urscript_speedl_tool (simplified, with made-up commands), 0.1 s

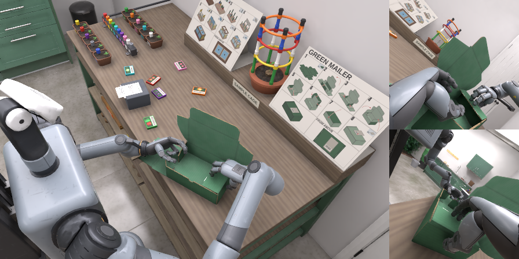R 118 942 576, -23 94 23, -72 -33 62, 56, tips 17 11 123, 27 84 124, 6 83 124, -13 40 67. L -45 940 683, 74 2 -67, -67 14 -73, 43, tips 19 -19 123, 26 -79 125, 6 -79 124, -13 -41 59. Base. Camera 1819, 2 75 66, 100 -2 0

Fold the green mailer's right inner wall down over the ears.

right: speedl(in_tool([0.006, 0.010, 0.033, 0.60, 0.06, -0.23]), a=5)
right: rq_move(105)
right: set_thumb([0.000, 0.000, 0.000])
right: set_index([0.000, 0.000, 0.000])
right: set_middle([0.000, 0.000, 0.000])
right: set_ring([0.000, 0.000, 0.000])
left: speedl(in_tool([0.000, 0.000, 0.000, 0.00, 0.00, 0.00]), a=5)
left: rq_move(123)
left: set_thumb([0.000, 0.000, 0.000])
left: set_index([0.000, 0.000, 0.000])
left: set_middle([0.000, 0.000, 0.000])
left: set_ring([0.000, -0.004, 0.010])
set_base([0.000, 0.000, 0.00])
